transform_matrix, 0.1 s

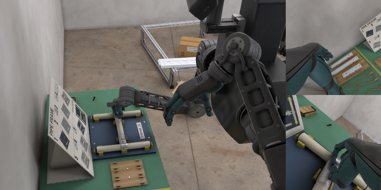R 425 -387 799, 1 0 -100, 13 -99 0, 0, tips 17 36 106, 24 54 108, 7 45 63, -10 43 57. L 293 246 1296, 0 0 -100, -100 0 0, 96, tips 15 12 123, 21 -106 124, 4 -106 125, -13 -107 122. Base. Camera 544 908 1848, -15 -80 -58, -99 17 2
right matrix: 0.991 0.134 0.010 0.425 0.134 -0.991 0.004 -0.387 0.011 -0.003 -1.000 0.799; gripper: 0.000; thumb: 0.017 0.036 0.106; index: 0.024 0.054 0.108; middle: 0.007 0.045 0.063; ring: -0.010 0.043 0.057
left matrix: -0.001 -1.000 0.004 0.293 -1.000 0.001 -0.002 0.246 0.002 -0.004 -1.000 1.296; gripper: 0.096; thumb: 0.015 0.012 0.123; index: 0.021 -0.106 0.124; middle: 0.004 -0.106 0.125; ring: -0.013 -0.107 0.122
base: 0.000 0.000 0.000

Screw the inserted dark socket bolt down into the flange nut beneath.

right matrix: 0.991 0.133 0.008 0.425 0.133 -0.991 0.003 -0.387 0.008 -0.002 -1.000 0.798; thumb: 0.019 0.045 0.101; index: 0.021 0.044 0.101; middle: 0.007 0.045 0.064
left matrix: -0.001 -1.000 0.003 0.293 -1.000 0.001 -0.003 0.246 0.003 -0.003 -1.000 1.296
